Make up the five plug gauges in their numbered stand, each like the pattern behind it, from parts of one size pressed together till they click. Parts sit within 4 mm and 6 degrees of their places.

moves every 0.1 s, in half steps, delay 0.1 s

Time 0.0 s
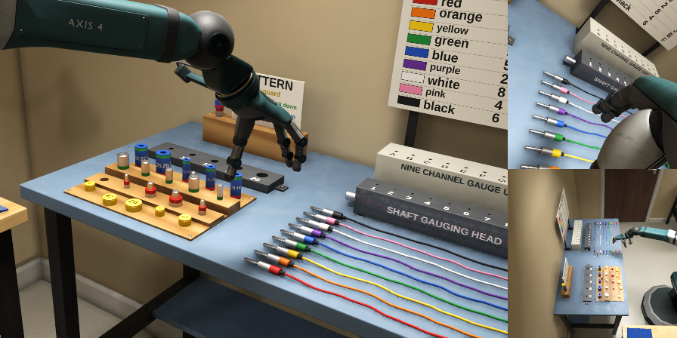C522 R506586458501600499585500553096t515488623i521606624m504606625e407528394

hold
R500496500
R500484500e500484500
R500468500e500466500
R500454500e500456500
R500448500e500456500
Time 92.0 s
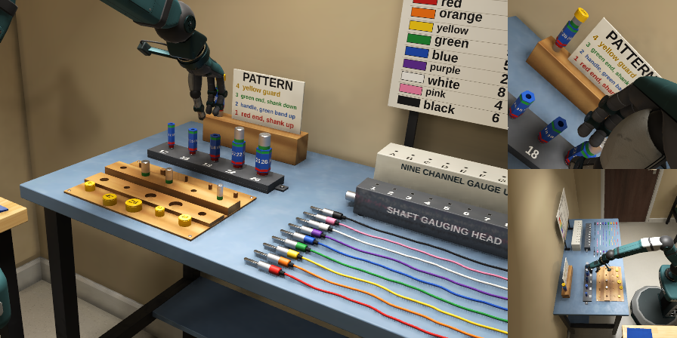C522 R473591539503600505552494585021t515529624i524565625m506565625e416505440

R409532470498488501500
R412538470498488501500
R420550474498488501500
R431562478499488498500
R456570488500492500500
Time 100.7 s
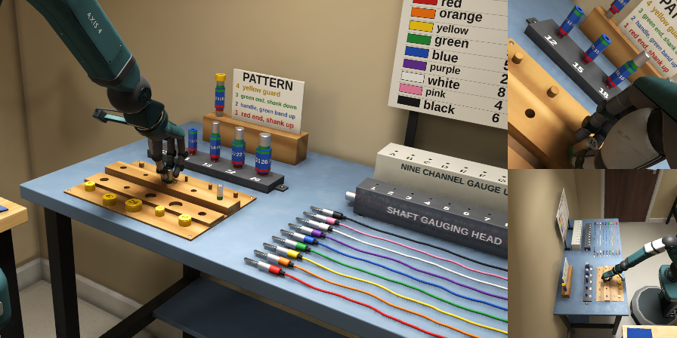C522 R460617522504600505550493586009t515534625i524558626m506558626e415504439

Rt502521492i498491496m500493496
Rt503523491i498489495m500491495
R500496500i497488495m499490495
R501478502
R502458509t501514495i498491497m499493497
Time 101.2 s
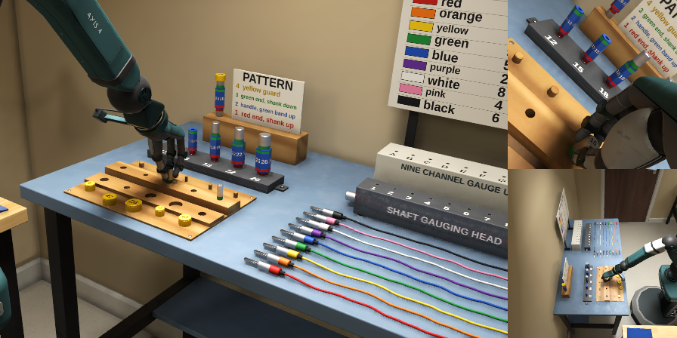C522 R460617521504600505550494586005t515537624i524557626m506558625e414504438

R507446539500496500500
R513442573500494500500
R518446592500494500500
R518450598503494500500
R516452599503494500500t502516495
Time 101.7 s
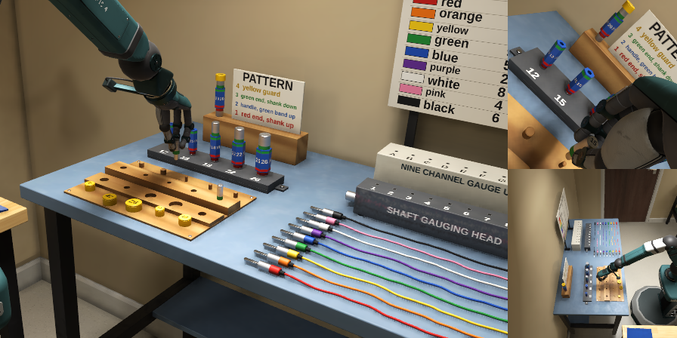C522 R463603538504600505547494588005t515537624i525557626m506558625e415507443

R516456599t502518493i497490496m500492496
R517464596503496500500t502520492i497489496m500491496
R516478586503496497500t502521492i497488496
R510502557t502520492
R505520527
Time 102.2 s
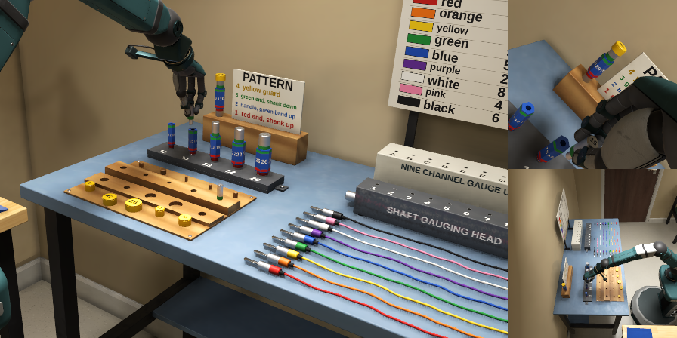C522 R468594563504600506543493590004t515538624i525557626m506558625e420518457

R499516508502500499500t502517494i497489496m500492497
R498506501t501514495i497491496m500493497
hold
hold
R502506499503502500500i498491497
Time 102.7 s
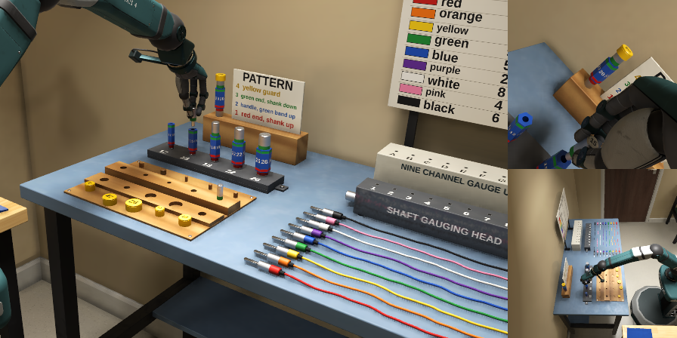C522 R468597565504600506543492590005t515537624i524557626m506558625e420519458

R500512497504504502500
R500514497
R500512500
R500516500
R499522498
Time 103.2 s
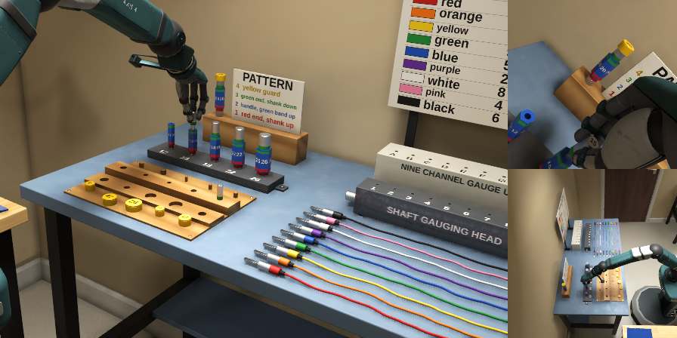C522 R468599564504600508545491589005t515537624i524557626m506558625e420519458

R499526498t502516494i498490496
R500524500t502518493i498489496m500492496
R500526497t502520493i497488496m500491496
R500528497t502521492
R499522498i497488495m499490496
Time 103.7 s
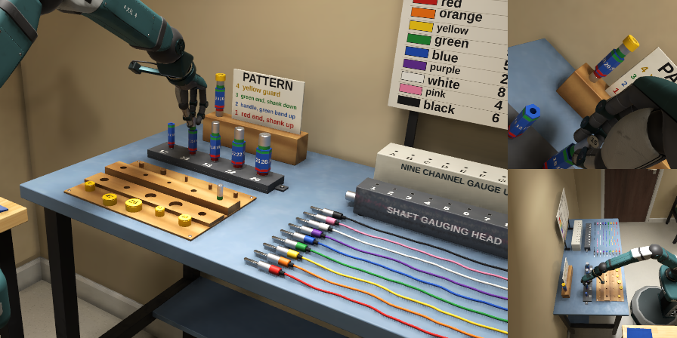C522 R468603564504600509544490589004t515538624i525557626m506558625e421520459

hold
R500522500
hold
Rt502515494i497491497m500493497
R500512500t501505498i499497499m500497499
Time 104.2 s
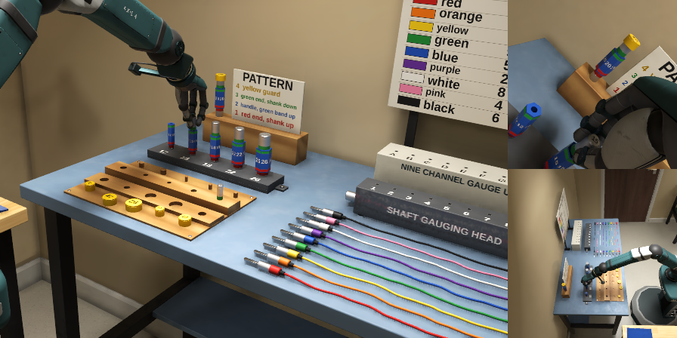C522 R468603564504599509545490589003t515539624i526557626m506558625e421520459

R500502500t500498500i500501500m500501500
R500502500t500496500i500503500m500503500
Ri500503500m500504500
Rt500498500
R500498500
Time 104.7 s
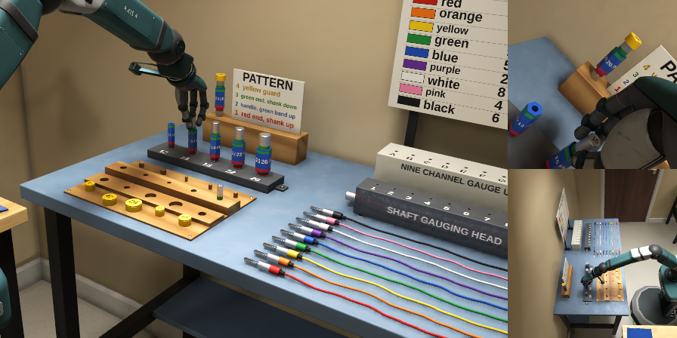C522 R468603564504600508544491589011t515535624i526560626m506562625e421520459

R500496500m500499500
R500492500m500498500
R500476500
R500454497t500499500i500501500m500499500
R504428489i499501500
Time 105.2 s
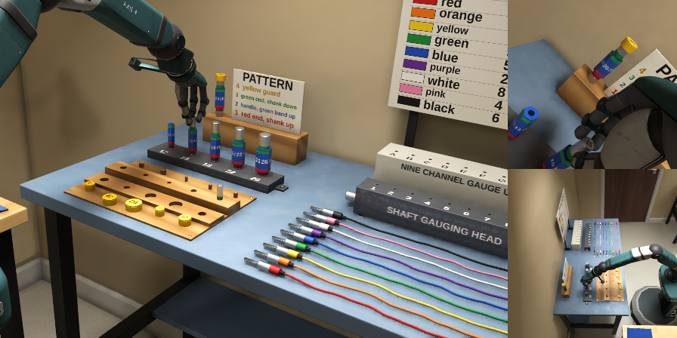C522 R468597564504600508544491589011t515534624i526561626m506560625e420518457

R509420474500502500500m500501500
R519448442500506500500t500499500
R528488413500510500500i499500499m501501500
R533514400500512500500
R535528399498514501500i499500500
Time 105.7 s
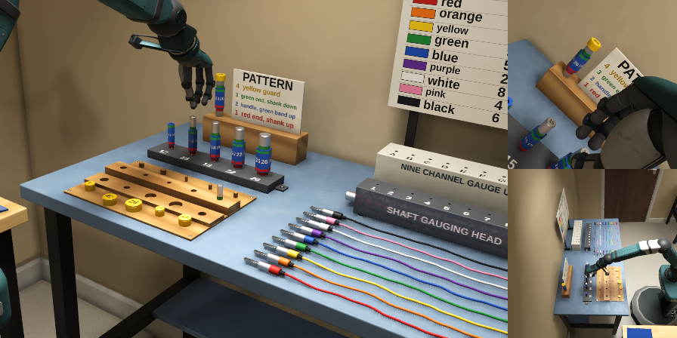C522 R474588547505599509551490586013t515533624i524561625m506561625e417508444

R535536399497514500500
R535536399497514500500
R535536399497516500500
R536536398499516498500
R536542401499516498500
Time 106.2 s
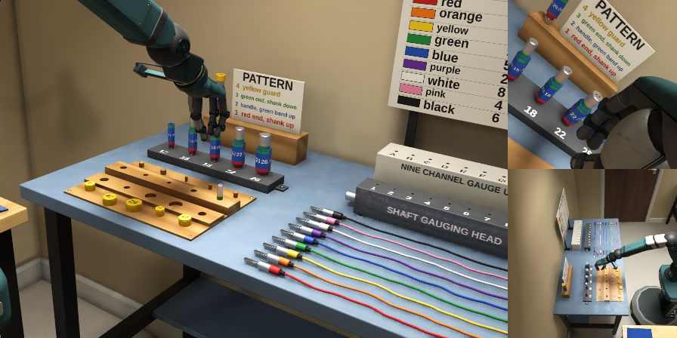C522 R481597522506600507561491579013t515533624i524562626m507561625e417503434

R533550406497516500500
R525564431497512500500
R516574460
R510566481
R505548493500502500500
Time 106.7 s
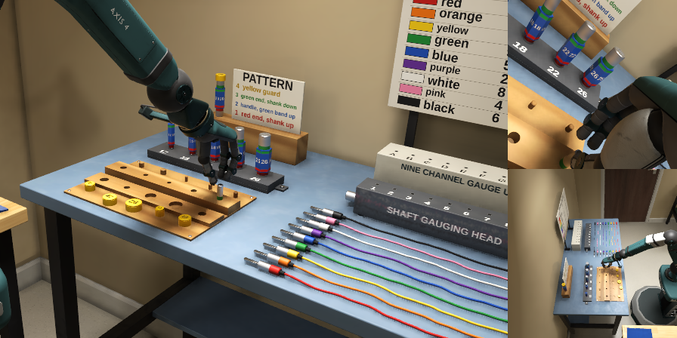C522 R487613505507600506568491572013t515533624i524562626m507561625e420503431

R502524496
hold
R500500500
hold
Rt500503501i500494500m500495501
hold
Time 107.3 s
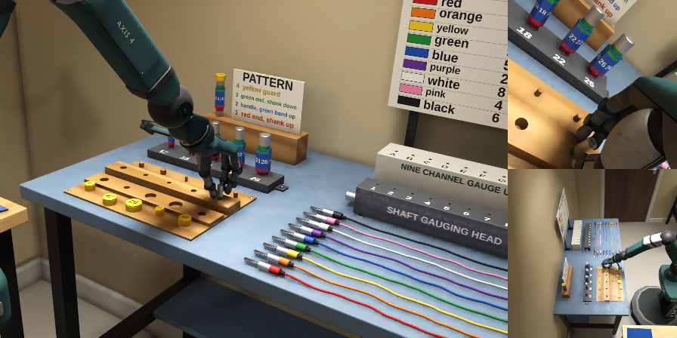C522 R487618504507600506569491572013t515533624i524562626m507561625e423505434

Rt500504500i500494500m500495500
Rt500506500i500493500m500493500
Rt500502499i500496499m500498499
Rt501506498i499497498m499497498
Rt501510496i498497497m499496496
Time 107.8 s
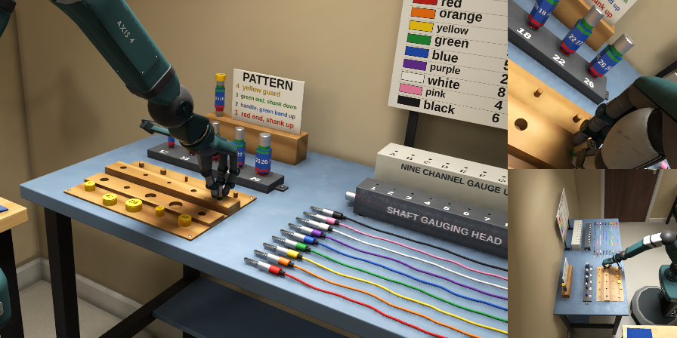C522 R487617504507600506569491572005t515535625i524554626m507555626e423505434

Rt502513496i498496498m499495497
R500496500
R500480500i499494498
R498460504500498500500t501510497
R487446527500494500500
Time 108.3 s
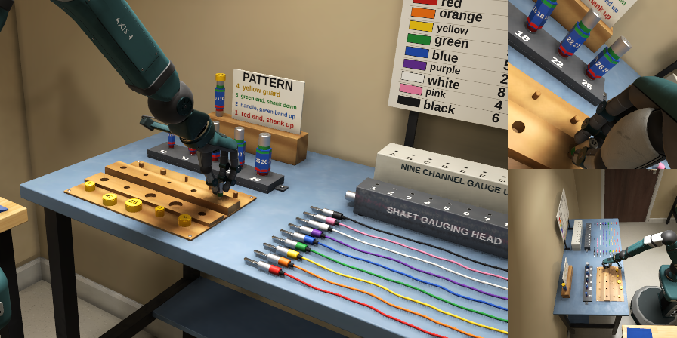C522 R487613504507600506569491572003t515538624i524555625m506555625e421503432

R474442556500488500500
R464452578500484500500
R456466590500482500500
R452474594500482500500
R451478597503482500500
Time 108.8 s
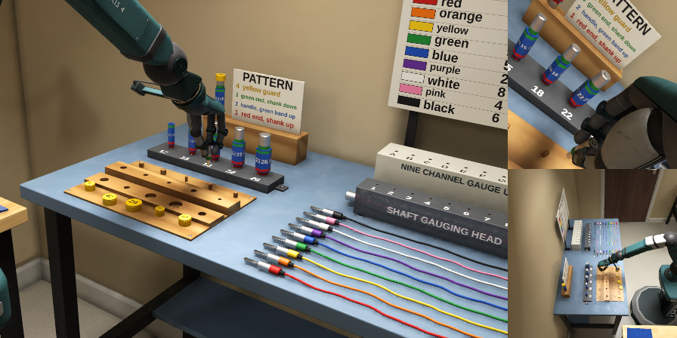C522 R478602525506600506557491581002t515538624i524555625m506555625e417504436

R451478597503484500500
R451480597501484502500
R451480597500484500500
R450478595502484499500
R452478594503486500500
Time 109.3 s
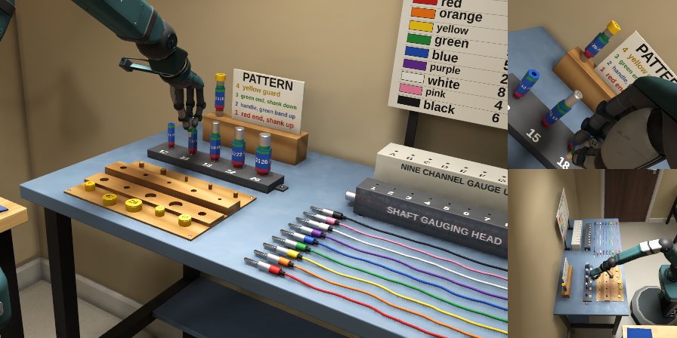C522 R466596551505600507544491589002t515538624i524555625m506555625e416510448

R452480594503486500500
R455488589503488500500
R460498579503490500500t500510497
R473514552503494500500
R487524525
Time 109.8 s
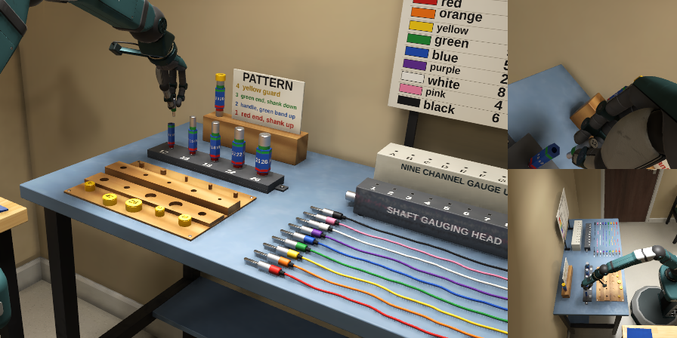C522 R455594572504600509535490593002t515538624i524555625m506555625e416519460

R494516508
R497506503500498500500
hold
R500500500500500500500
hold
R500502500496498501500
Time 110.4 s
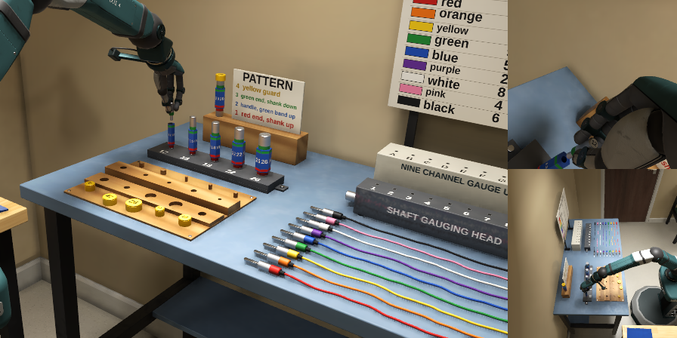C522 R455597573504599509535490593002t515538624i524555625m506555625e416520462

R498504501490496501500
R498506501
R500506500
R502508499
R500512500
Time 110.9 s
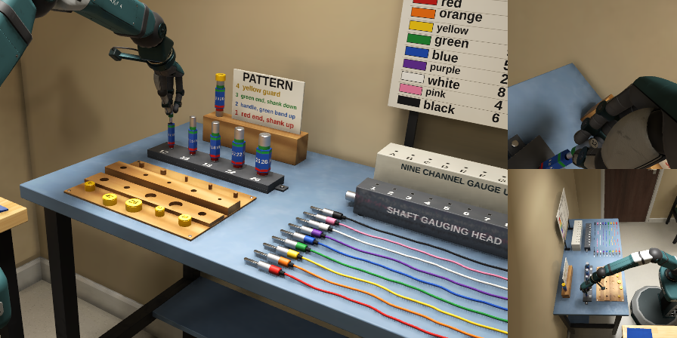C522 R454598573504600505533494594002t515538624i524555625m506555625e416522463

R500516500
R500518500
R500514500498500501500
hold
R500506500t499510497i498494498m500496499
